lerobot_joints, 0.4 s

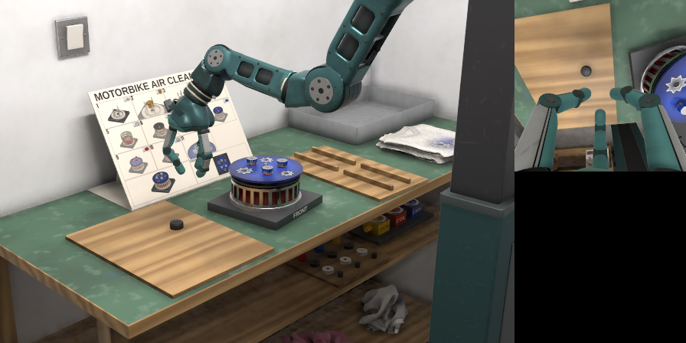R joints -6 20 80 27 -71 135, 536 94 949, 0 0 -100, -66 -75 0, 35, tips 0 -25 153, 22 13 152, -23 13 153. Torso joints 841. Base. Camera -599 1207 1541, 61 -71 -36, -76 -65 0
{"j1.pos": -5.8, "j2.pos": 20.1, "j3.pos": 79.9, "j4.pos": 27.4, "j5.pos": -70.7, "j6.pos": 135.0, "grip.pos": 24, "thumb_x.pos": 0.0, "thumb_y.pos": -25.4, "thumb_z.pos": 152.9, "index_x.pos": 22.5, "index_y.pos": 13.0, "index_z.pos": 152.1, "middle_x.pos": -22.9, "middle_y.pos": 13.2, "middle_z.pos": 152.8, "t1.pos": 840.6, "forward.pos": 0.0, "left.pos": 0.0, "turn_left.pos": 0.0}

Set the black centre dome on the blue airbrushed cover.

{"j1.pos": -5.9, "j2.pos": 18.7, "j3.pos": 83.0, "j4.pos": 27.2, "j5.pos": -71.7, "j6.pos": 135.7, "grip.pos": 24, "thumb_x.pos": 0.0, "thumb_y.pos": -25.9, "thumb_z.pos": 152.4, "index_x.pos": 21.9, "index_y.pos": 13.0, "index_z.pos": 151.4, "middle_x.pos": -22.8, "middle_y.pos": 13.2, "middle_z.pos": 152.8, "t1.pos": 840.6, "forward.pos": 26.0, "left.pos": 0.9, "turn_left.pos": 4.0}
